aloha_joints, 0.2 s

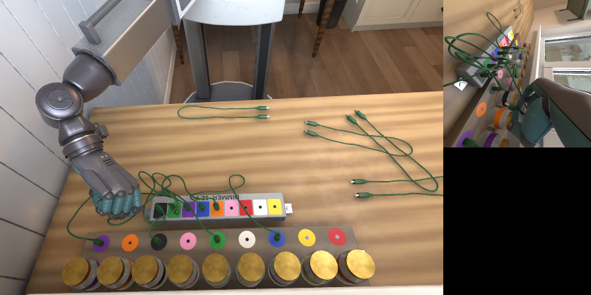R joints 16 86 204 53 -59 -131, 850 -96 126, 70 -9 -71, 15 99 2, 0, tips 18 37 104, 19 58 104, 7 33 70, -8 29 64, -17 31 56. Torso joints 609. Base. Camera 964 145 582, -55 -11 -83, -13 99 -5
[0.283, 1.494, 0.204, 0.924, -1.030, -2.279, 0.00, 0.018, 0.037, 0.104, 0.019, 0.058, 0.104, 0.007, 0.033, 0.070, -0.008, 0.029, 0.064, -0.017, 0.031, 0.056, 0.609, 0.000, 0.000, 0.000]

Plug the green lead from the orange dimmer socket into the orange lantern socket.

[0.281, 1.446, 0.226, 0.983, -0.982, -2.406, 0.00, 0.019, 0.048, 0.097, 0.022, 0.045, 0.095, 0.007, 0.033, 0.070, -0.008, 0.029, 0.062, -0.016, 0.031, 0.057, 0.609, 0.000, 0.000, 0.000]
